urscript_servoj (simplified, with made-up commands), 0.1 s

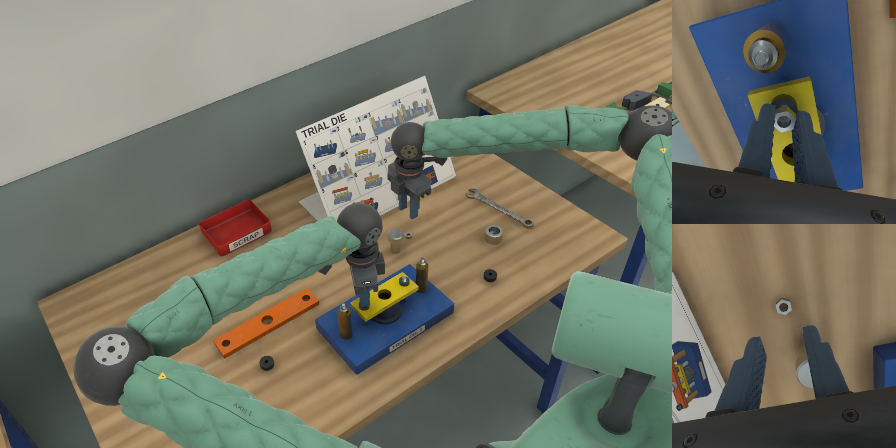R joints 109 34 -107 95 104 -82 -42, 821 -116 98, 0 0 -100, -98 -18 0, 32. L joints 112 45 -102 126 -75 85 151, 596 122 125, -1 0 -100, 96 -30 0, 16. Torso joints 498. Base. Camera -199 480 1147, 68 -27 -68, -42 -91 -7
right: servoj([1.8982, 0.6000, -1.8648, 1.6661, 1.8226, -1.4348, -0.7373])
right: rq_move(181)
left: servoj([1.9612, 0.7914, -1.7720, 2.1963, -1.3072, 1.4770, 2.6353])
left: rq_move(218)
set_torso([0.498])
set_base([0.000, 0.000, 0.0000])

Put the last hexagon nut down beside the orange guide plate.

right: servoj([1.8987, 0.6004, -1.8646, 1.6671, 1.8226, -1.4349, -0.7367])
left: servoj([1.9771, 0.7946, -1.7512, 2.1893, -1.2858, 1.4946, 2.6120])
left: rq_move(255)
set_base([0.000, 0.000, -0.0001])
